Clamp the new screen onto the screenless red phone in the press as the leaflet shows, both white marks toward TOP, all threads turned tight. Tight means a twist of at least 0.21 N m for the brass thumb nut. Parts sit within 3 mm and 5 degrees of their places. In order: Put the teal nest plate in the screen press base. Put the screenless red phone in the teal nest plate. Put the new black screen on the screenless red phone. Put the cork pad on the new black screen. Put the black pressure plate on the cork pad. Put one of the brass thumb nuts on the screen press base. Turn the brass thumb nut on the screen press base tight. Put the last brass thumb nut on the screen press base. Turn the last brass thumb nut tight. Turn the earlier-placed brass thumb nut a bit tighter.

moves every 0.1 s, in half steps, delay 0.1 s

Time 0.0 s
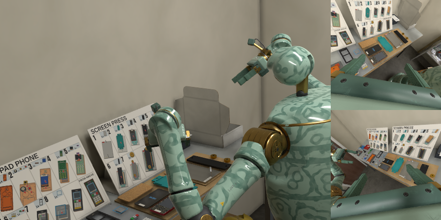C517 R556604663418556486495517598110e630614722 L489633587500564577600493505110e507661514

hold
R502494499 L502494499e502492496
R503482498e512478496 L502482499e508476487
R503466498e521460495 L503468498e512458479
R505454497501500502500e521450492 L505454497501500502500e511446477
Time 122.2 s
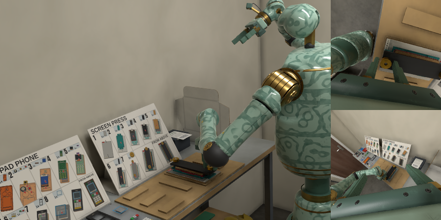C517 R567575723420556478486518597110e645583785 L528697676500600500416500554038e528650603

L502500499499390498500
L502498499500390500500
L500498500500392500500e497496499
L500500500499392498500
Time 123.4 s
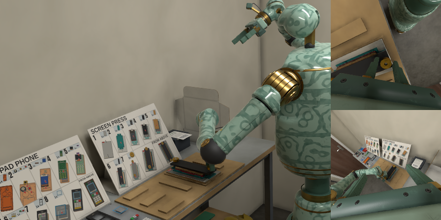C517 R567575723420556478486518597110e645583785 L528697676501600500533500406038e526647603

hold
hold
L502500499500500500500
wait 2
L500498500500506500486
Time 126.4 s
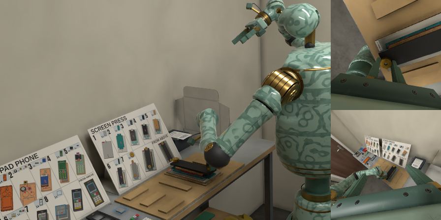C517 R567575723420556478486518597110e645583785 L528697676501600500484500599029e529651604

L500500500501610502500
L500500500501608502500
L500500500501608502500e506508499
L500500500503610501500
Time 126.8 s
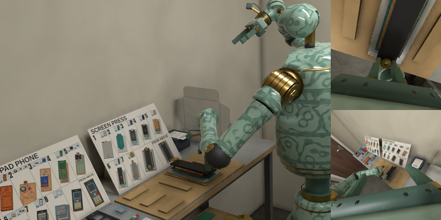C517 R567575723420556478486518597110e645583785 L528697676500600500562500578029e530652604

L500500500502610499500
L500500500500608500500e507506500
L500500500500608500500
L500500500500610500500
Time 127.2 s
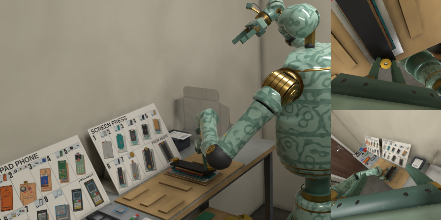C517 R567575723420556478486518597110e645583785 L528697676500600501600500507029e531653604

L500500500501602502500e506508499
L500500500503562501500
L500500500500522500500
hold
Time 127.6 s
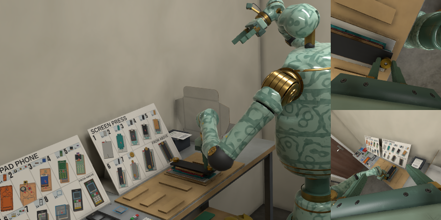C517 R567575723420556478486518597110e645583785 L528697676501600501582500443029e532655604

hold
L500500500500494500510
L500500500500482500509
L502500499500446500500
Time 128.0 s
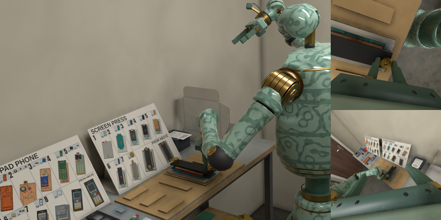C517 R567575723420556478486518597110e645583785 L528698676500600501582500443039e532654604

L502500499500410500500e499498498
L500498500500394500500
L500498500500390500500
L499498498500390500500e497496499
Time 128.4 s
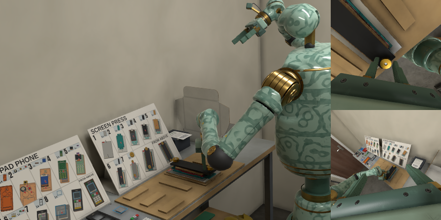C517 R567575723420556478486518597110e645583785 L528698676500600501600500497038e532654604

L501500497499392498500
L502500499499392498500
L500500500500392500500e496496500
L500498500500390500500
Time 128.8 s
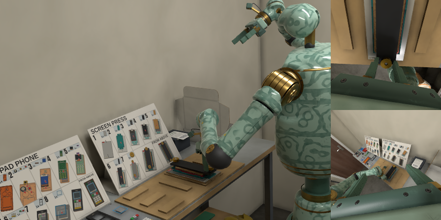C517 R567575723420556478486518597110e645583785 L528698675501600500569499572038e530652604

L503498501499390498500e498498501
L500500500499392498500
L500500500500392500500
L500498500498390501500
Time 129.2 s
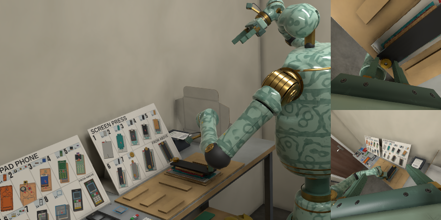C517 R567575723420556478486518597110e645583785 L528698676501600501494499600038e530652604

L502498499499390498500e497498502
L502500499499392498500
L502500499500392500500
L500498500500392500500e498496501
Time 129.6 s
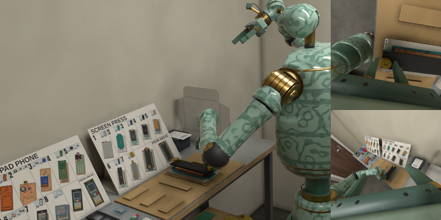C517 R567575723420556478486518597110e645583785 L529698676501600500422500563038e529651603

L500498500499392498500
L500500500499390498500
L500500500500390500500e497498499
L500500500500392500500
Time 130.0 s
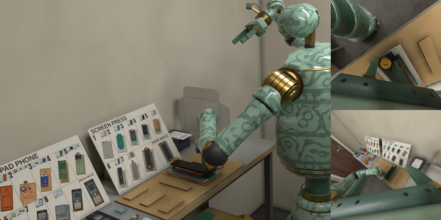C517 R567575723420556478486518597110e645583785 L528698676501600500401501485038e528649603

L502498499499392498500
L502498499499390498500e499496498
L500500500500390500500
L500500500500392500500
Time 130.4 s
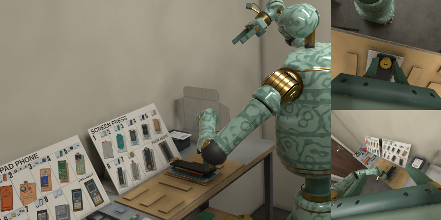C517 R567575723420556478486518597110e645583785 L528697676501600500445501417038e527648603

L500498500500392500500
L502500499499392498500e499500498
L500500500500398500500
L500498500500436500500
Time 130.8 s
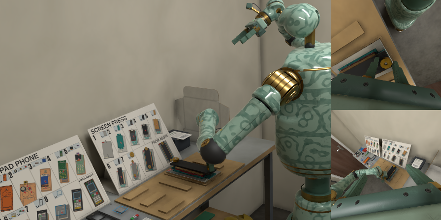C517 R567575723420556478486518597110e645583785 L528698676501600500524500403038e526648603

hold
hold
L502500499500500500500
hold
hold
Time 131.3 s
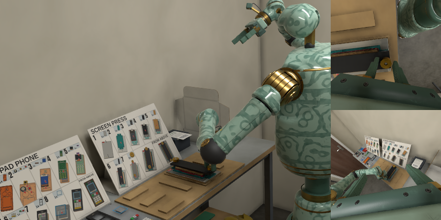C517 R567575723420556478486518597110e645583785 L528698676501600500550500414038e526647603

L500498500500506500486
L500500500500518500500
L500500500500554500500
L500500500500590500500e506506499
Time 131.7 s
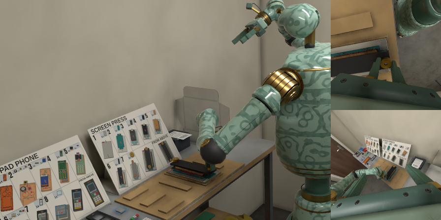C517 R567575723420556478486518597110e645583785 L528698676501600500540500408029e526647603

L500500500503606501500
L500500500503610501494
L500500500500610500500e503506501
L500500500500610500500
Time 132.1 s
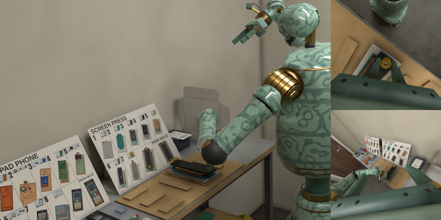C517 R567575723420556478486518597110e645583785 L528698676501600501462501407029e527648603

L500500500501608502500
L500500500501608502500e505506501
L500500500500610500500
L500500500501604502500
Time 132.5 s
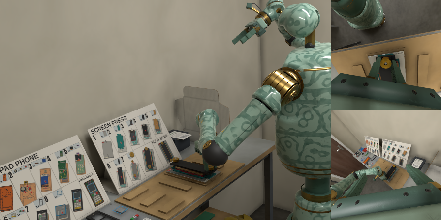C517 R567575723420556478486518597110e645583785 L528698676501600500406501465028e528649603

L500500500501578502500
L500500500500552500500e503506501
L499500498500540500500
L500500500501536502500
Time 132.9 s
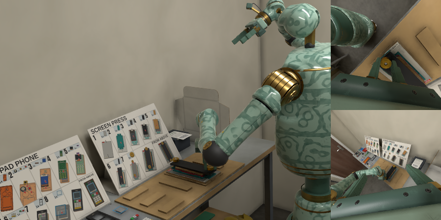C517 R567575723420556478486518597110e645583785 L528698676501600500402501518028e528650604

L500500500501534502500
L500500500500536500500
L499500498500536500500
L499500498500536500500
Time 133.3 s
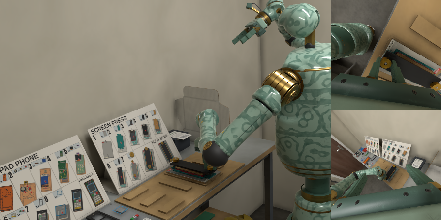C517 R567575723420556478486518597110e645583785 L528698676501600500410501545028e528650604

L499500498500536500500
L499500498501536502500e505506501
L500500500501536502500
L500500500501540502500
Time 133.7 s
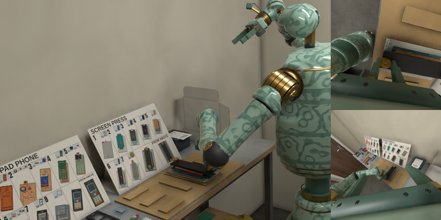C517 R567575723420556478486518597110e645583785 L528698676501600500426500567028e529650603

L500500500500566500500
L499500498500594500500e505506501
L499500498501606502500
L499500498501608502500
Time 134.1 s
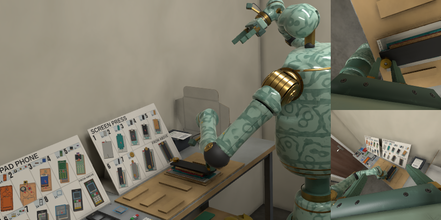C517 R567575723420556478486518597110e645583785 L528698676501600500474500597028e529651604

L500500500501608502500e506506499
L500500500501610502500
L500500500500610500500
L500500500500608500500e506506499
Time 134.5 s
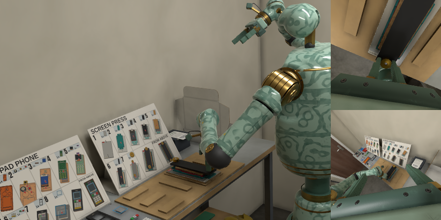C517 R567575723420556478486518597110e645583785 L528698676500600500554500584028e530652604

L500500500502608499500
L500500500503610501500
L500500500503610501500e506508499
L500500500500608500500
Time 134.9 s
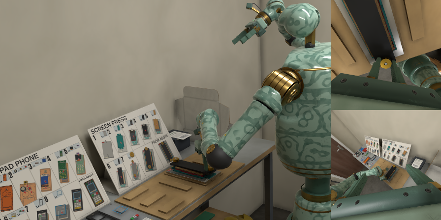C517 R567575723420556478486518597110e645583785 L528698676500600501599499517028e531653604

L500500500500608500500
L500500500501602502500e507506500
L500500500501564502500
L500500500500522500500
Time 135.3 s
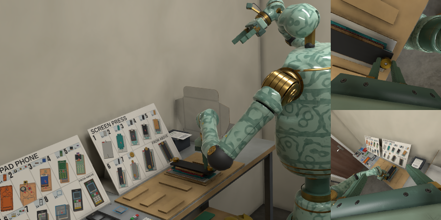C517 R567575723420556478486518597110e645583785 L528698676500600501583500445028e532654604

hold
hold
L500500500500494500510
L500500500500482500500
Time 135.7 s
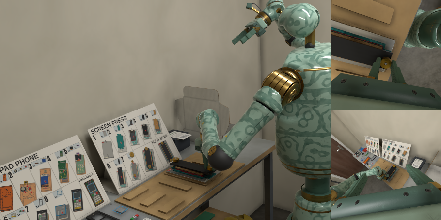C517 R567575723420556478486518597110e645583785 L528698676501600501581500442029e532654604

L502500499500446500500
L502500499500410500500e497498499
L500498500500394500500
L500498500499392498500e497498499
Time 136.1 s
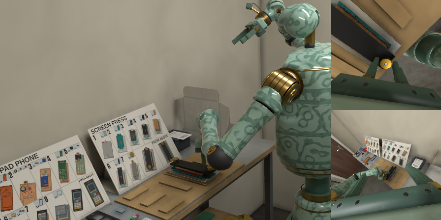C517 R567575723420556478486518597110e645583785 L528698676500600501599500487038e532654604

L499500498499392498500
L502500499500390500500
L502500499498390501500e497496499
L500500500500392500500
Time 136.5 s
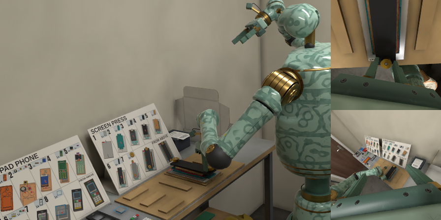C517 R567575723420556478486518597110e645583785 L528698676500600501576499565038e531653603

L500498500500392500500
L500498500499390498500e496498500
L500500500499390498500
L502500499500392500500
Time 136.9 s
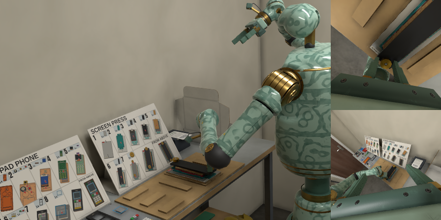C517 R567575723420556478486518597110e645583785 L528698676501600500504499600038e530652604

L502498499500392500500e497496499
L502498499499392498500
L500500500499390498500
L500500500499390498500e498498501
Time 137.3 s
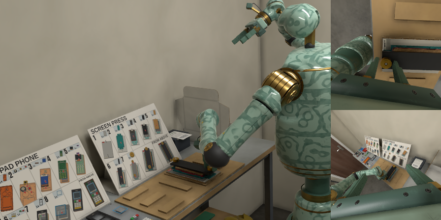C517 R567575723420556478486518597110e645583785 L528698676501600500429500570038e529651603

L500498500500392500500
L502498499500392500500
L500498500499392498500e498496501
L500500500499392498500
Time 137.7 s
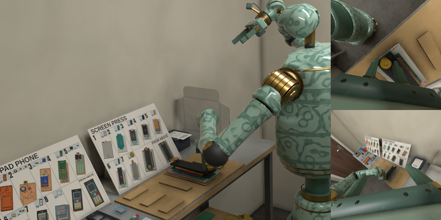C517 R567575723420556478486518597110e645583785 L528698676500600501400500495038e528650603

L502500499499390498500
L502500499500390500500e497498499
L500500500500392500500
L500498500499392498500
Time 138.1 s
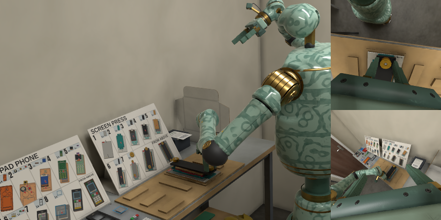C517 R567575723420556478486518597110e645583785 L529698676501600501436501423038e528649603

L500498500499390498500e498498501
L500500500500390500500
L502500499500392500500
L500498500500400500500
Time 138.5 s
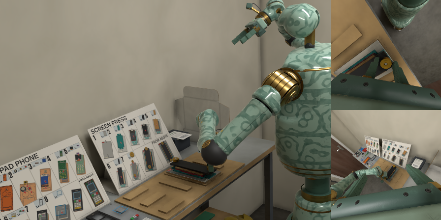C517 R567575723420556478486518597110e645583785 L528698676501600501514501401038e527648603

L500498500500436500500
hold
hold
hold
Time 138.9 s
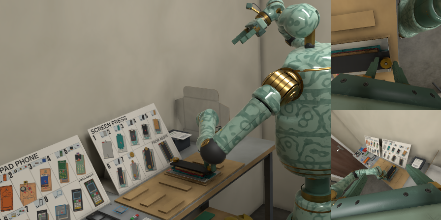C517 R567575723420556478486518597110e645583785 L528698676500600501550500414038e526647603

L502500499500506500486
L502500499500518500500e504506500
L500500500500554500500
L500500500500590500500
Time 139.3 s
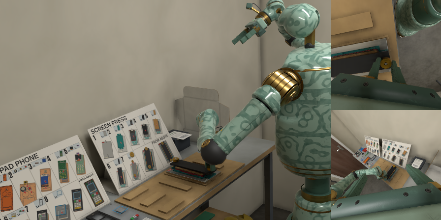C517 R567575723420556478486518597110e645583785 L528698676501600501540500408029e527648603

L500500500500606500493e505506501
L500500500500610500504
L500500500501610502500
L500500500501608502500
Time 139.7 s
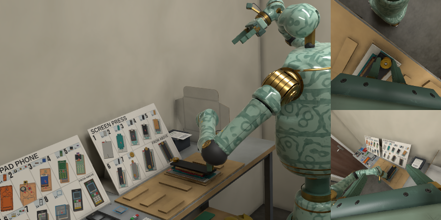C517 R567575723420556478486518597110e645583785 L528698676501600500462501408029e527649603

L500500500500608500500e504506500
L500500500500610500500
L500500500500610500500
L500500500502604499500e506506499
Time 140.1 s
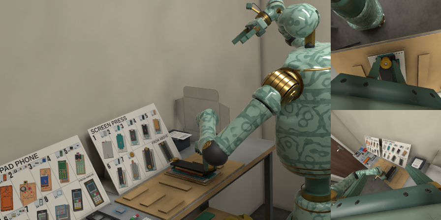C517 R567575723420556478486518597110e645583785 L528698676501600500406501466029e528649604

L500500500502578499500
L499500498501550502500
L499500498501538502500
L499500498500536500500
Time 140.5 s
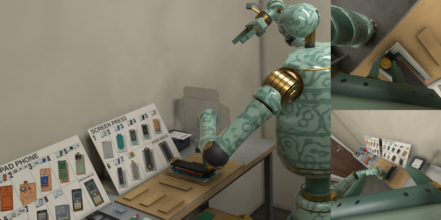C517 R567575723420556478486518597110e645583785 L528698676501600501402501518029e529650604

L499500498500536500500
L499500498500536500500
L499500498500536500500
L499500498500536500500e504506502
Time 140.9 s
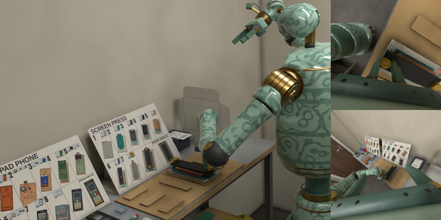C517 R567575723420556478486518597110e645583785 L528698676501600500410501545029e528650603

L499500498501536502500
L500500500501536502500
L500500500498536501500
L500500500498540501500
